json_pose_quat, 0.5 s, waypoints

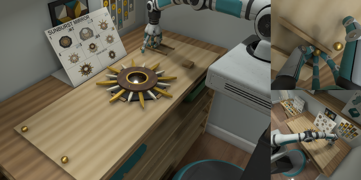R 753 -237 29, 0 0 -100, 98 -19 0, 22, tips 0 -17 148, 100 -32 137, 12 18 148, -11 15 148, -20 -7 147. Base. Camera -102 817 743, 54 -57 -62, -72 -69 1
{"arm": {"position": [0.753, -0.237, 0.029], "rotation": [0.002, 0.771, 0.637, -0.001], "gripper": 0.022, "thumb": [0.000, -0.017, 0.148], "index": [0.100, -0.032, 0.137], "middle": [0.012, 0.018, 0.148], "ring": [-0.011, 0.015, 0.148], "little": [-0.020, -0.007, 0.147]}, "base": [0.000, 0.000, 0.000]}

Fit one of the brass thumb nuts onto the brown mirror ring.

{"arm": {"position": [0.753, -0.236, 0.051], "rotation": [-0.002, 0.749, 0.662, -0.002], "gripper": 0.007, "thumb": [0.000, -0.013, 0.146], "index": [0.078, -0.026, 0.146], "middle": [0.010, 0.015, 0.146], "ring": [-0.010, 0.013, 0.146], "little": [-0.014, -0.005, 0.146]}}
